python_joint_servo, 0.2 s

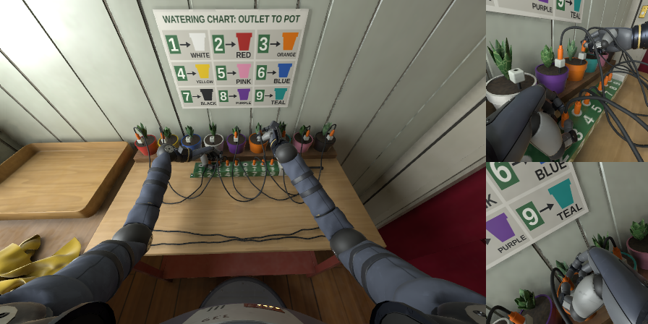R joints 31 13 -29 89 -2 -43 98, 708 -72 143, 58 68 -44, 78 -62 8, 1, tips 19 36 106, 18 58 108, 6 45 63, -10 43 56, -22 42 51. L joints 33 13 -9 67 74 -73 -21, 605 100 45, -23 -66 -71, -85 50 -18, 0, tips 20 -36 105, 18 -57 108, 6 -45 63, -10 -43 56, -22 -42 51. Torso joints 683. Base. Head 0 48. Camera 125 0 593, 67 0 -74, 0 -100 0
right.servo_j([0.542, 0.224, -0.510, 1.561, -0.030, -0.750, 1.708])
right.gripper.move(0.001)
right.move_thumb(0.019, 0.036, 0.106)
right.move_index(0.018, 0.058, 0.108)
right.move_middle(0.006, 0.045, 0.063)
right.move_ring(-0.010, 0.043, 0.056)
right.move_little(-0.022, 0.042, 0.051)
left.servo_j([0.577, 0.231, -0.149, 1.171, 1.287, -1.281, -0.360])
left.gripper.move(0.000)
left.move_thumb(0.020, -0.036, 0.105)
left.move_index(0.018, -0.057, 0.108)
left.move_middle(0.006, -0.045, 0.063)
left.move_ring(-0.010, -0.043, 0.056)
left.move_little(-0.022, -0.042, 0.051)
torso.move(0.683)
base.move(0.000, 0.000, 0.000)
head.move(-0.002, 0.837)

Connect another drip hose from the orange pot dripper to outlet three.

right.servo_j([0.538, 0.217, -0.513, 1.533, -0.050, -0.725, 1.706])
right.gripper.move(0.000)
right.move_thumb(0.020, 0.054, 0.096)
right.move_index(0.022, 0.041, 0.097)
right.move_ring(-0.010, 0.042, 0.056)
left.servo_j([0.575, 0.224, -0.139, 1.131, 1.302, -1.270, -0.408])
left.move_thumb(0.019, -0.052, 0.097)
left.move_index(0.022, -0.041, 0.098)
left.move_little(-0.021, -0.042, 0.051)
torso.move(0.682)
base.move(0.000, 0.000, -0.001)
